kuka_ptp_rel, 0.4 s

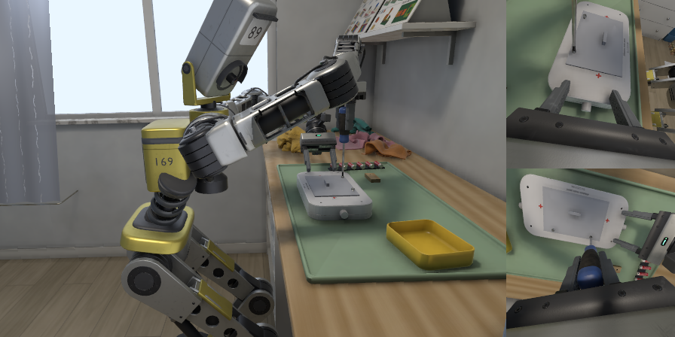R joints 116 0 -83 70 113 -104 -130, 412 56 209, 0 0 -100, -40 92 0, 29. L joints 110 70 -115 120 135 -50 -61, 367 142 63, 0 -75 -66, -100 0 0, 70. Torso joints 232. Base. Camera 136 -999 383, 1 96 -27, 100 -2 -2

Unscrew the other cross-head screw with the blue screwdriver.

R: PTP_REL {A1 2.72, A2 -0.42, A3 -2.34, A4 -1.34, A5 2.88, A6 0.64, A7 22.88}
R: GRIP(0.3)
L: PTP_REL {A1 0.13, A2 0.07, A3 0.04, A4 0.10, A5 -0.02, A6 -0.06, A7 0.13}
